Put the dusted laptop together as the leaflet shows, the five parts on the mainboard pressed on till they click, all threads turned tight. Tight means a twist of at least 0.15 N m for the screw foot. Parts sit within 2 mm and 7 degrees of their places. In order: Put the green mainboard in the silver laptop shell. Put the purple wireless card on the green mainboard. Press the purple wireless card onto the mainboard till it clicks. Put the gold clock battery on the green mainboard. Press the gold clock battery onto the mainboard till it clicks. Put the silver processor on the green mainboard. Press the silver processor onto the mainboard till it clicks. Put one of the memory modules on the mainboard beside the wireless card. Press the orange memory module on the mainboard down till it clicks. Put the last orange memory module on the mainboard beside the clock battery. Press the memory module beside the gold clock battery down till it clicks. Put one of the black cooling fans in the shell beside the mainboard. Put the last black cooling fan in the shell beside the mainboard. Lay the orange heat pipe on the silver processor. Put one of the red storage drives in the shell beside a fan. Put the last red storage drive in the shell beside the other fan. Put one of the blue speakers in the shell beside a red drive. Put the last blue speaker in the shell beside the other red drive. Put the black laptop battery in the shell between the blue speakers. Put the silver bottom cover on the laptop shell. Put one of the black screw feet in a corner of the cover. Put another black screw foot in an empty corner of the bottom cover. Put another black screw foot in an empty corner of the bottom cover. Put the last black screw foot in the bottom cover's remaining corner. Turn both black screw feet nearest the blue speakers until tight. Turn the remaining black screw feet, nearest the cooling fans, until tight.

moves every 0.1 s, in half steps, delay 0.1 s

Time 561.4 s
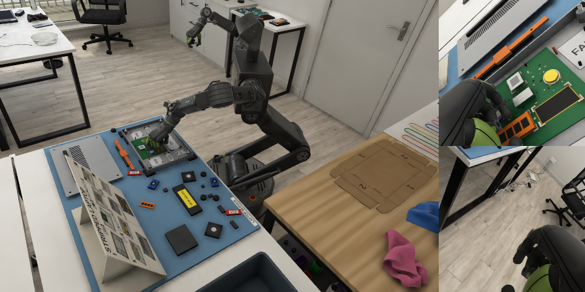C539 R476682726499600500428499430017t517524607i517570608m507543574r490540566l479539559e558667745 L448728525499600500584500554014t518473607i518433608m507456572r490459561l478460556e515636496

hold
Li501505500
Li501505500
Lt500499500i501505500
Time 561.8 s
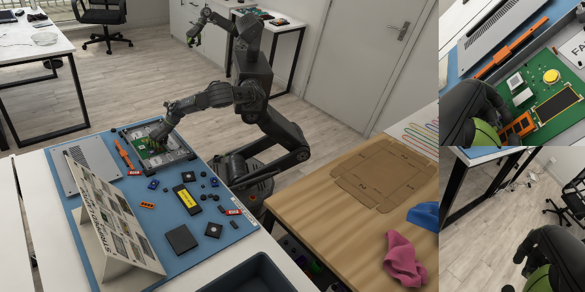C539 R476682726499600500428499430017t517524607i517570608m507543574r490540566l479539559e558667745 L448728525499600500584500554007t518469607i518438608m507457574r490459566l479461560e515636496

Lt500503500i500505500
Li500505500
Li501505500
Lt500502500i501505500
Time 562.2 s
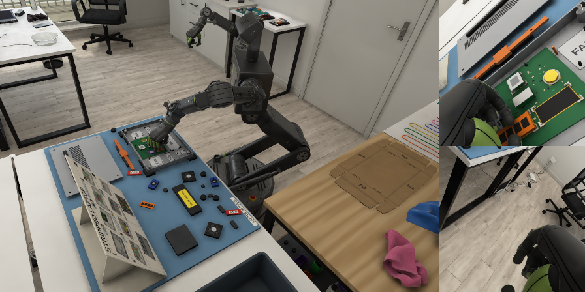C539 R476682726499600500428499430017t517524607i517570608m507543574r490540566l479539559e558667745 L448728525499600500584500554005t518471607i519445608m507457575r490459566l479461560e515636496

Lt500498499i500502499
Lt501492497i501505496m500500498r500500498l500500498
Lt500495500i500502500m499500500r500501500l500499500
Lt500496501r500500501l500500501
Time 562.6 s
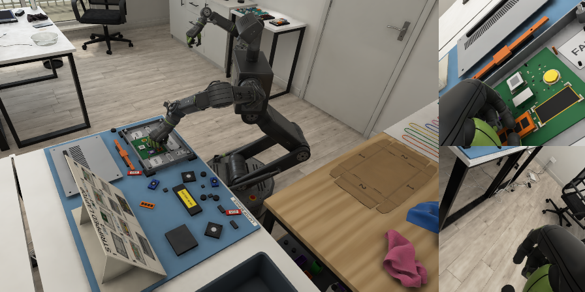C539 R476682726499600500428499430017t517524607i517570608m507543574r490540566l479539559e558667745 L448728525499600500584500554000t518467605i520449606m507456574r490459565l479461559e515636496

Lt499497502m500500501l500500501
Lt500496500
Lt500495500
L502504500t500495500
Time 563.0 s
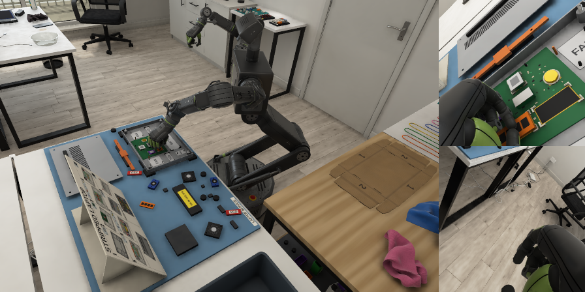C539 R476682726499600500428499430017t517524607i517570608m507543574r490540566l479539559e558667745 L448728525499600500584500554000t518462607i519449608m506457574r490460566l479461560e515636496

L502510500t500495500
L502516500t500497498i500503498r500500499
L501522498t501496497i501505497m500500498r500500498l500500498
L501530498501500498500t502491494i502510494m500500497r500500497l501500497
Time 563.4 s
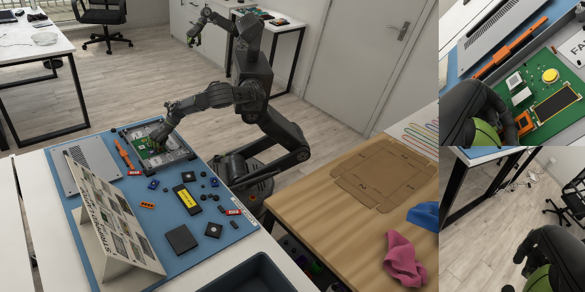C539 R477682727499600500428499430017t517524607i517570608m507543574r490540566l479539559e558666745 L448729525498600500584501554000t517460606i519449607m506457574r490459566l479461560e515636496

L504536499t502485491i503514491m500500497r500500497
L504538499t502486492i503514492m500500497r500500497l501499497
Lt502486493m500500497r500500497
Li502513493m500500497r500500497l500500498
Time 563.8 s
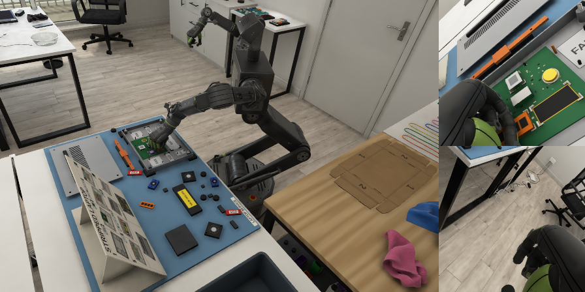C539 R477681727499600500428499430017t517524607i517570608m507543574r490540566l479539559e558666745 L448730525497600500584502554000t517460604i520449605m507456570r490460562l479460555e514637496

Lm500500497r500500497l500500498
Lm500500497l500500498
Lm500500497r499499497l500499498
Li502513494m500500497l500499498
L504522499t502488495i502510495m500500499r500500499l500500499
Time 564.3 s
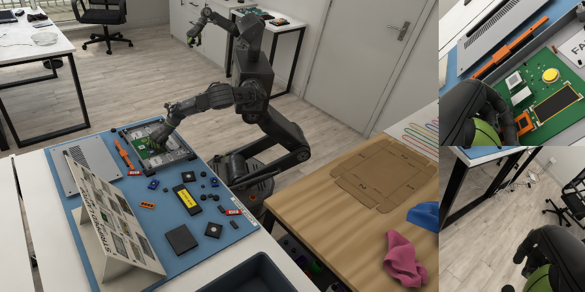C539 R477682727499600500428499430017t517524607i517570608m507543574r490540566l479539559e558666745 L448730525497600501584502554000t518460604i520449605m507456566r490459558l479460553e514637496

L504502499t501499500i500499500m500500503r500500502l500500502
L504470499t500511502i498485502m500500506r500501504l500501504
L504432499t499516502i497481502r500501508l501502505
L504406499t499515503
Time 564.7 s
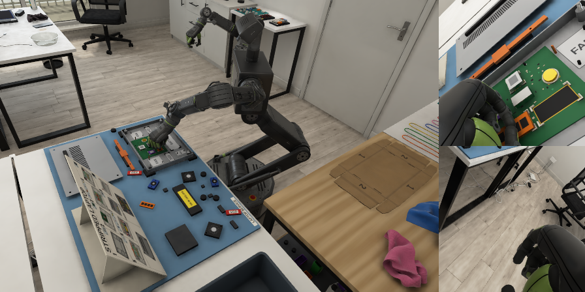C539 R476682726500600500428500430017t517524607i517570608m507543574r490540566l479539559e558667745 L448727525499600501584500554000t518461605i519446606m507457568r490459560l478460554e516635496

L502402500m500500504r500499503l501501503
L500416500t500503500r500499501
L500438498
L500462498r500500501l500499501
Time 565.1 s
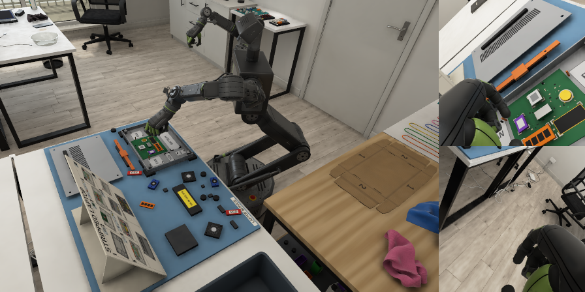C539 R477681727499600500428499430017t517524607i517570608m507543574r490540566l479539559e558667745 L448708525499600501584500554017t517476607i517430608m507457573r490460565l479462558e525627496

L500482498
hold
hold
hold
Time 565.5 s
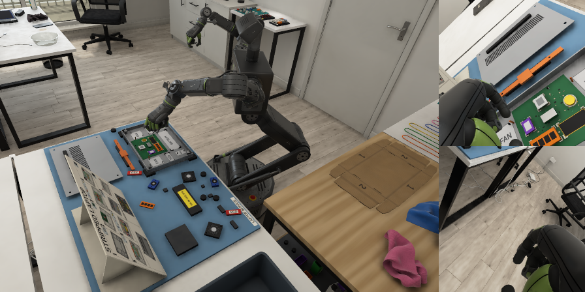C539 R476682726499600500428499430017t517524607i517570608m507543574r490540566l479539559e558667745 L448703525500600501584500554018t517476607i517430608m507457574r490460566l479461559e527625496

hold
L498498492500498500500
L498492482499496502500
L499486467497492505500
L500480455497490505500e521496493
L501476444497488505500e529496491
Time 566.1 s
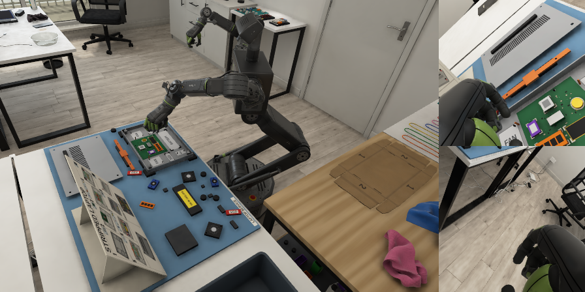C539 R476682726499600500428499430017t517524607i517570608m507543574r490540566l479539559e558667745 L448701522498600500583502556018t517476607i517430608m507457574r490460566l479461559e529625495

L503472436496484507500e534498488
L507468424496482509500e540502487
L511464415496480509500e544504486
L517464408496478509500e547510483
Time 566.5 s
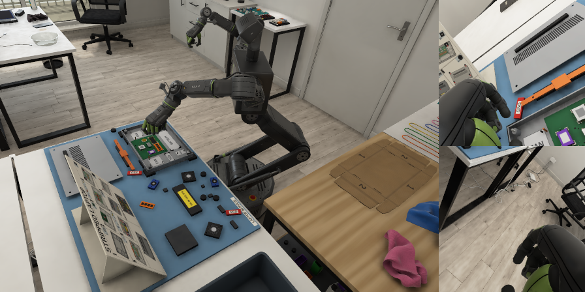C539 R476682726499600500428499430017t517524607i517570608m507543574r490540566l479539559e558666745 L448695508493600497576508565018t517476607i517430608m507457574r490460566l479461559e536625493

L522466402496476509500e549514482
L530470401496476509500e551518482
L536476399497474507500e551524480
L540482400499474506500e549530480
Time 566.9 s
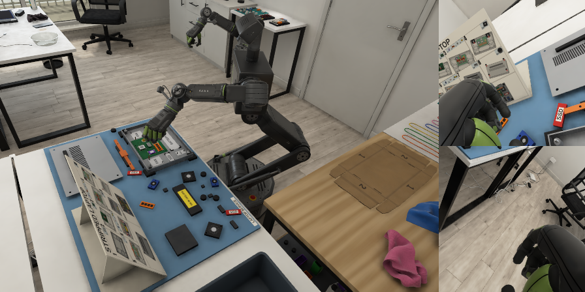C539 R476682726499600500428499430017t517524607i517570608m507543574r490540566l479539559e558667745 L453688487487599493563514576018t517476607i517430608m507457574r490460566l479461559e547628489

L543490402501474506500
L546500407503474505500
L548510415507476504500e541546482
L543518422507478503500e533552482
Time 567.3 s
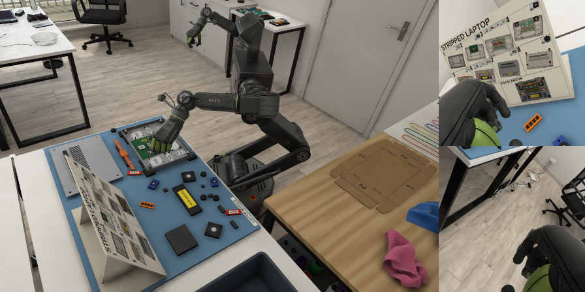C539 R476681726499600500428499430017t517524607i517570608m507543574r490540566l479539559e558666745 L462686466484598492546515587018t517476607i517430608m507457574r490460566l479461559e558636484

L537528432508478500500e523556482
L532538443510480500500e515558484
L524542455510484500500e507560486
L515546466510488498500e499560488
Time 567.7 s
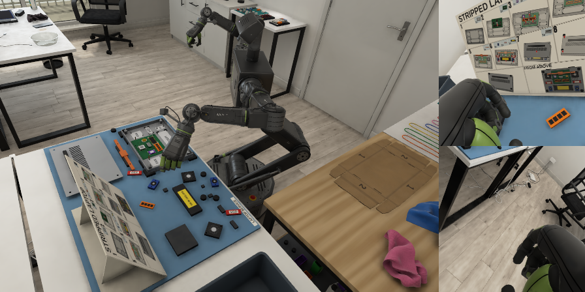C539 R477681726499600500428499430017t517524607i517570608m507543574r490540566l479539559e558666745 L470692452483598496532509594018t517476607i517430608m507457574r490460566l479461559e564648480

L506546474509492496500e491556490
L496546484509496494500e481556490
L486540493509496494500e473550492
L476536502507498494500e466542496
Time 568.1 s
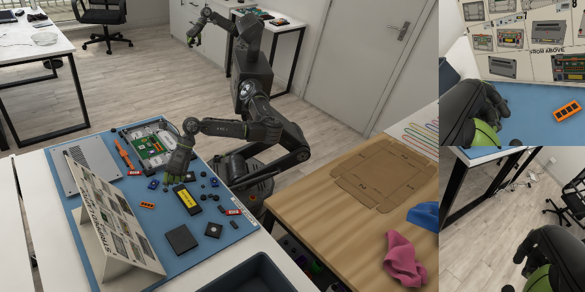C539 R477681726499600500428499430017t517524607i517570608m507543574r490540566l479539559e558666745 L472702446486599503526501597018t517476607i517430608m507457574r490460566l479461559e562661478

L470530505505502495500e462536497
L467524510504504493500e460532497
L465514510503504493500
L462506513501504494500
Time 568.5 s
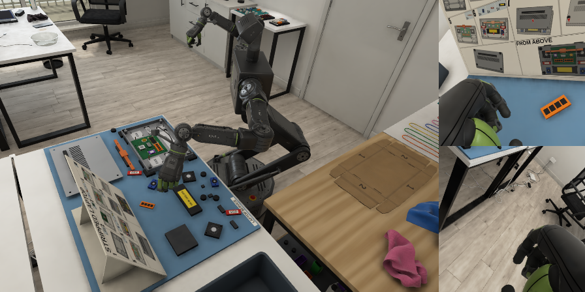C539 R476681726499600500428499430017t517524607i517570608m507543574r490540566l479539559e558666745 L467709447490599508527495596018t517476607i517430608m507457574r490460566l479461559e554669477

L462502515499504494500e457518502
L464494514497506495500
L466486512495506495500e466490502
Re500500498 L468486512495504495500e470474503
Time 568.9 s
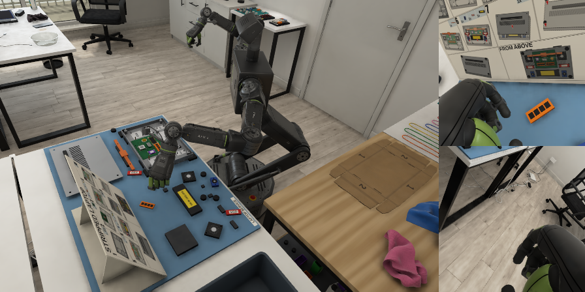C539 R476682726499600500428500430017t517524607i517570608m507543574r490540566l479539559e558666745 L459709450495600507530495595018t517476607i517430608m507457574r490460566l479461559e545673478

L471482509495504497500e474478502
L475484508495504497500e474492504
Re502498500 L481484506495502497500e478496503
L485484506495502497500e482492502
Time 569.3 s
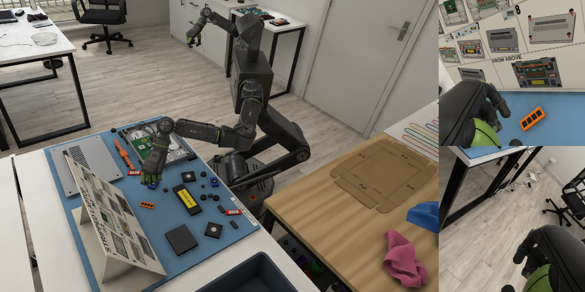C539 R476682726499600500428500430017t517524607i517570608m507543574r490540566l479539559e558667745 L453706452498600503533497594018t517476607i517430608m507457574r490460566l479461559e538670479

L488486503e486492501
L491490504498502499500e490496502
L495494503e496498501
Le498498500
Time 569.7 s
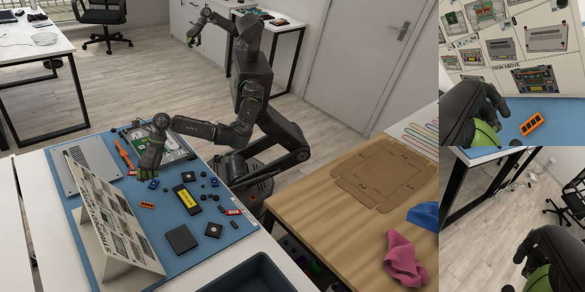C539 R476681726499600500428500430017t517524607i517570608m507543574r490540566l479539559e558667745 L450703453500600501534500594018t517476607i517430608m507457574r490460566l479461559e535668480

hold
hold
hold
L500498500
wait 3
L500498502
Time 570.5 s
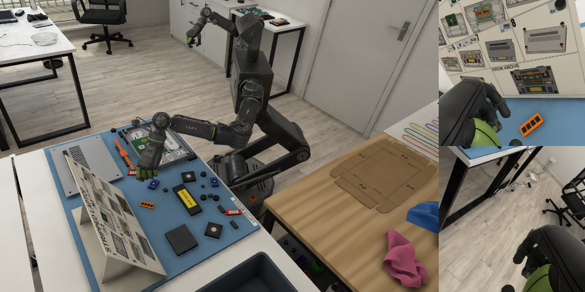C539 R476681726499600500428500430017t517524607i517570608m507543574r490540566l479539559e558666745 L450703453500600500535500594018t517476607i517430608m507457574r490460566l479461559e535668480

hold
L500498500
hold
L501506494500498500500
L500520484500496500500
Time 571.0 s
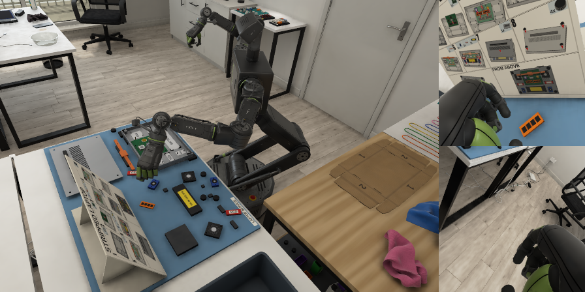C539 R476681726499600500428500430017t517524607i517570608m507543574r490540566l479539559e558666745 L450703453500600500535500594018t517476607i517430608m507457574r490460566l479461559e535668480

L499540471500492500500
L497560460500488500500
L498574457500488500500
L498580464500492502500
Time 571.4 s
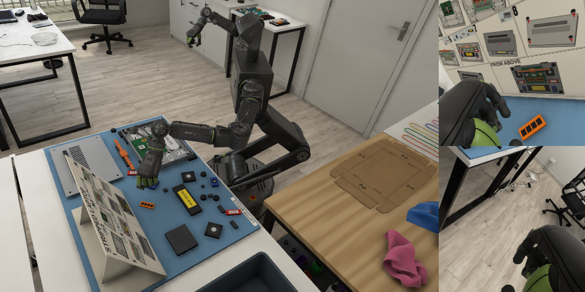C539 R476681726499600500428499430017t517524607i517570608m507543574r490540566l479539559e558666745 L450711448500600501529499596018t517476607i517430608m507457574r490460566l479461559e534670480

L500572475499494502500
L500554490
L500532498
L500514500
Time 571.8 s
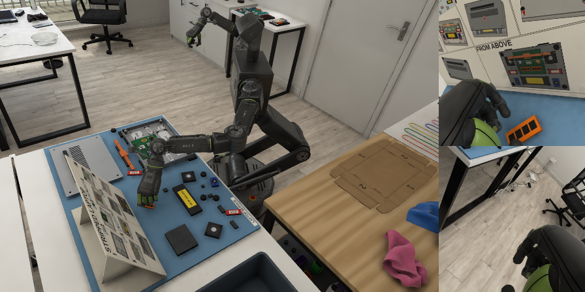C539 R476681726499600500428500430017t517524607i517570608m507543574r490540566l479539559e558666745 L449726442499600500524500597018t517476607i517430608m507457574r490460566l479461559e532674481

hold
hold
L500508498500500498500
L501520498
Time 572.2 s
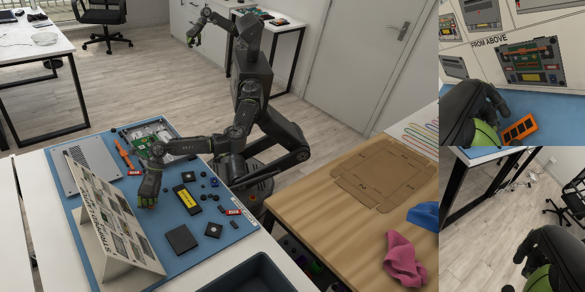C539 R476681726499600500428500430017t517524607i517570608m507543574r490540566l479539559e558666745 L449728442499600500524500597018t517476607i517430608m507457574r490460566l479461559e532675481

L501524498
L501520498
L500510500502500500500
hold
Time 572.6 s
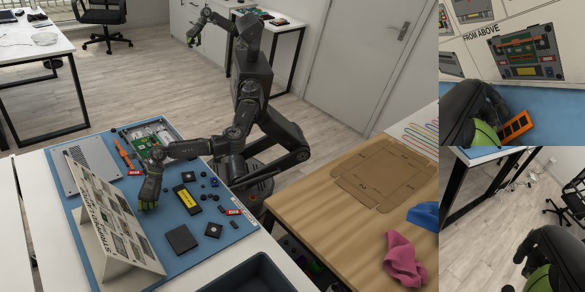C539 R476681726499600500428500430017t517524607i517570608m507543574r490540566l479539559e558666745 L450733441500600500525500597018t517476607i517430607m507457574r490460566l479461559e531676481

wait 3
Lt500495500i500505501
hold
Li501505500
Li501505500
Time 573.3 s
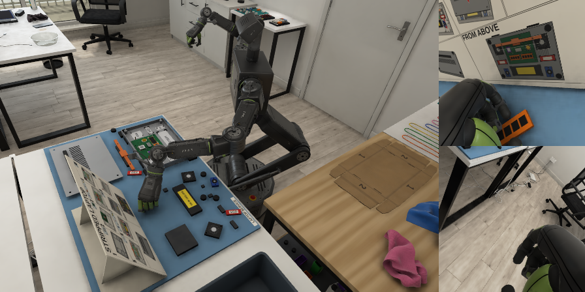C539 R476681726499600500428500430017t517524607i517570608m507543574r490540566l479539559e558666745 L450733442500600501524499597013t517473607i517433608m507457574r490460566l479461559e531676481

Li501505500
Lt500503500i500501500
Lt500500499i500502499m500500499r500500499l500500499
Lt500499498i500502498m500500497r500500497l500500497
